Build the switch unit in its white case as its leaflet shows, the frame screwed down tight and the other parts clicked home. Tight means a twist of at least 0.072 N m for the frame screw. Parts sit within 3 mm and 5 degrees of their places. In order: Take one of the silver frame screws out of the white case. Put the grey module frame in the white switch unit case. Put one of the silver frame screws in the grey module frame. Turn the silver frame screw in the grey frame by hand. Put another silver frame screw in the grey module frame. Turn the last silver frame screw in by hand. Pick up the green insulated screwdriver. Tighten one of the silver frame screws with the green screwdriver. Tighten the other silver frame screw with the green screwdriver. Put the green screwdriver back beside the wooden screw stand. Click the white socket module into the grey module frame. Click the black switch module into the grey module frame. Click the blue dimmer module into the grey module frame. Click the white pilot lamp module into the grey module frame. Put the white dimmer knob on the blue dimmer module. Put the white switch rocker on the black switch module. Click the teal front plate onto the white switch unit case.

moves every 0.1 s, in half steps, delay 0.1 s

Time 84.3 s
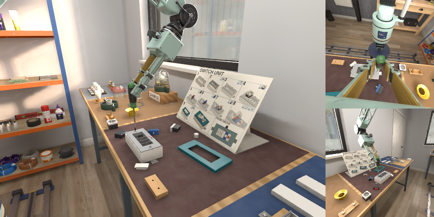C520 R471543427442577475459498591032e431414405

R500510496501542498500
R500510496501542498500
R500510496501540498500
R499510497501530498500
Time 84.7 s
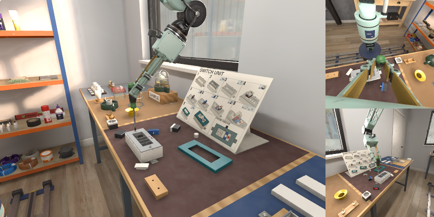C520 R471543425437577494489498599032e433412396

R498510499498518499500
R499510502498510499500
hold
R497510501501502498500
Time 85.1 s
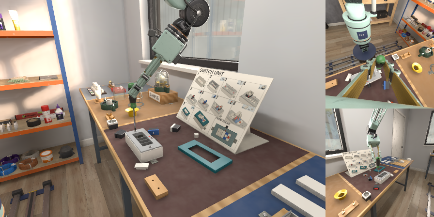C520 R471543425437577504504498600032e433410391

hold
hold
R498510499501506498500
R498510499501512498500
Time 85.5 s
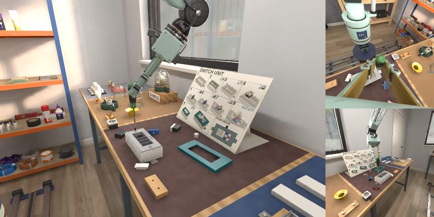C520 R471543425437577504505498600032e432410391

R499510497501520498500
R499510497500528500500
R499510497500534500500
R497510496499534497500
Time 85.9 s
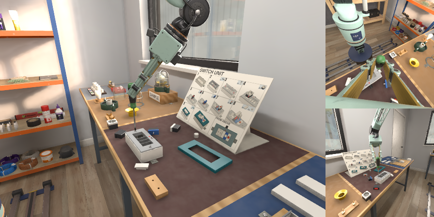C520 R471543424438577514520498598032e432409387

R496510498498534499500
R498510499498532499500
R498510499498524499500
R500510500498516499500
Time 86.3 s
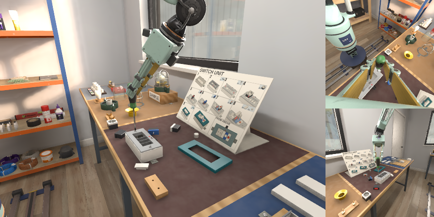C520 R471543423443577528542498591032e429405380

hold
hold
hold
hold
R497510501501500498500
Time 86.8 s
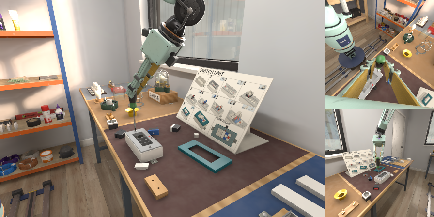C520 R471543423444577530545498589032e428404379

R499508502501494498500
R500502500501486498500
R502494496504480497500
R507488477513478491500
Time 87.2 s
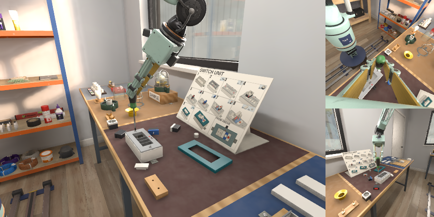C520 R471543423442577526538498592032e429405380

R515486454523476484500
R523496431534472480500
R529510419539468478500
R532520413540466477500
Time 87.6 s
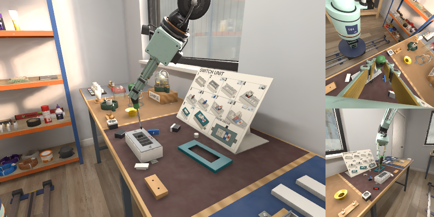C520 R474541412446578531518475595032e427403374

R533526416537464473500
R534532419534464470500
R536536419534464470500
R540540419533464467500
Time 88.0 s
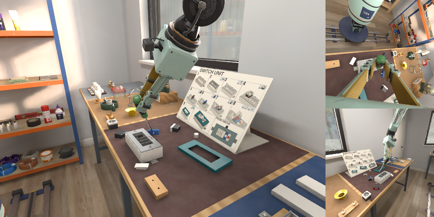C520 R482547394452578541486447583032e431405360

R542542420533466467500
R541544422532466464500
R545550424531466462500
R546550426529466461500
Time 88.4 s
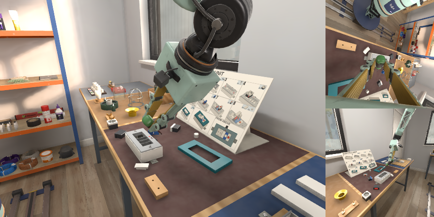C520 R491557376459576551451435558032e438411346

R547552427529466461500
R550554431528466458500
R552556432528466455500
R553556434527468453500
